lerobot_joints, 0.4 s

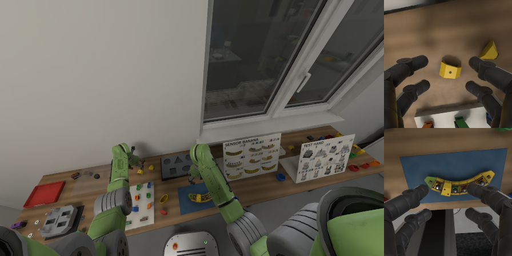R joints -20 -31 70 64 131 134 -122, 400 -75 191, -5 0 -100, 6 -100 0, 47, tips 18 -31 147, 18 32 147, -18 31 147, -18 -31 146. L joints 17 10 39 33 159 86 -139, 577 336 83, 17 -1 -99, -10 -99 -1, 50, tips 19 33 146, 18 -33 147, -18 -33 147, -18 33 147. Torso joints 836. Base. Camera 113 -8 923, 68 -7 -73, -10 -100 0
{"right_j1.pos": -20.4, "right_j2.pos": -30.7, "right_j3.pos": 69.7, "right_j4.pos": 63.9, "right_j5.pos": 131.1, "right_j6.pos": 134.1, "right_j7.pos": -122.3, "right_grip.pos": 37, "right_thumb_x.pos": 18.4, "right_thumb_y.pos": -31.3, "right_thumb_z.pos": 146.7, "right_index_x.pos": 18.4, "right_index_y.pos": 31.7, "right_index_z.pos": 147.0, "right_middle_x.pos": -18.4, "right_middle_y.pos": 31.3, "right_middle_z.pos": 146.5, "right_ring_x.pos": -18.4, "right_ring_y.pos": -31.2, "right_ring_z.pos": 146.5, "left_j1.pos": 17.3, "left_j2.pos": 9.5, "left_j3.pos": 39.2, "left_j4.pos": 32.8, "left_j5.pos": 158.7, "left_j6.pos": 85.9, "left_j7.pos": -138.9, "left_grip.pos": 40, "left_thumb_x.pos": 18.6, "left_thumb_y.pos": 33.3, "left_thumb_z.pos": 146.3, "left_index_x.pos": 18.4, "left_index_y.pos": -33.0, "left_index_z.pos": 146.7, "left_middle_x.pos": -18.4, "left_middle_y.pos": -32.5, "left_middle_z.pos": 146.8, "left_ring_x.pos": -18.4, "left_ring_y.pos": 32.8, "left_ring_z.pos": 146.6, "t1.pos": 836.1, "forward.pos": 0.0, "left.pos": 0.0, "turn_left.pos": 0.0}

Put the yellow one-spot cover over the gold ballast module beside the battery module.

{"right_j1.pos": -16.5, "right_j2.pos": -25.9, "right_j3.pos": 66.1, "right_j4.pos": 63.4, "right_j5.pos": 127.3, "right_j6.pos": 133.6, "right_j7.pos": -107.5, "right_grip.pos": 24, "right_thumb_x.pos": 18.4, "right_thumb_y.pos": -23.5, "right_thumb_z.pos": 145.7, "right_index_x.pos": 18.4, "right_index_y.pos": 21.4, "right_index_z.pos": 145.0, "right_middle_x.pos": -18.4, "right_middle_y.pos": 22.7, "right_middle_z.pos": 145.5, "right_ring_x.pos": -18.4, "right_ring_y.pos": -22.7, "right_ring_z.pos": 145.5, "left_j1.pos": 16.5, "left_j2.pos": 14.1, "left_j3.pos": 31.0, "left_j4.pos": 30.0, "left_j5.pos": 162.0, "left_j6.pos": 77.4, "left_j7.pos": -134.9, "left_grip.pos": 40, "left_thumb_x.pos": 18.6, "left_thumb_y.pos": 33.3, "left_thumb_z.pos": 146.3, "left_index_x.pos": 18.4, "left_index_y.pos": -33.3, "left_index_z.pos": 146.8, "left_middle_x.pos": -18.4, "left_middle_y.pos": -32.9, "left_middle_z.pos": 146.8, "left_ring_x.pos": -18.4, "left_ring_y.pos": 33.2, "left_ring_z.pos": 146.6, "t1.pos": 836.1, "forward.pos": 0.0, "left.pos": -0.2, "turn_left.pos": 0.0}
